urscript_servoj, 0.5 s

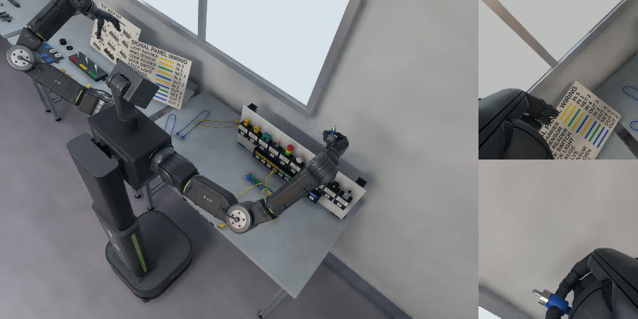R joints 3 93 47 72 109 -70 69, 450 -561 666, 66 73 -19, 70 -68 -19, 3, tips 15 28 90, 15 48 92, 5 38 53, -9 36 47, -18 35 43. L joints 48 132 -14 105 130 -81 2, 289 443 588, 0 0 -100, -100 0 0, 81, tips 13 10 103, 18 -89 104, 3 -90 105, -11 -90 102, -24 -88 86. Torso joints 797. Base. Camera -333 -715 1390, 52 32 -79, 65 -75 13
servoj([0.0462, 1.6285, 0.8183, 1.2527, 1.9093, -1.2197, 1.1989]) # right
rq_move(247) # right
set_thumb([0.015, 0.028, 0.090]) # right
set_index([0.015, 0.048, 0.092]) # right
set_middle([0.005, 0.038, 0.053]) # right
set_ring([-0.009, 0.036, 0.047]) # right
set_little([-0.018, 0.035, 0.043]) # right
servoj([0.8331, 2.2986, -0.2425, 1.8250, 2.2690, -1.4112, 0.0344]) # left
rq_move(0) # left
set_thumb([0.013, 0.010, 0.103]) # left
set_index([0.018, -0.089, 0.104]) # left
set_middle([0.003, -0.090, 0.105]) # left
set_ring([-0.011, -0.090, 0.102]) # left
set_little([-0.024, -0.088, 0.086]) # left
set_torso([0.797])
set_base([0.000, 0.000, 0.0000])

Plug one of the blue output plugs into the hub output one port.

servoj([0.0132, 1.6856, 0.7803, 0.9980, 1.9112, -1.2226, 1.0290]) # right
rq_move(255) # right
set_thumb([0.017, 0.040, 0.085]) # right
set_index([0.018, 0.036, 0.085]) # right
set_base([0.000, 0.000, -0.0001])
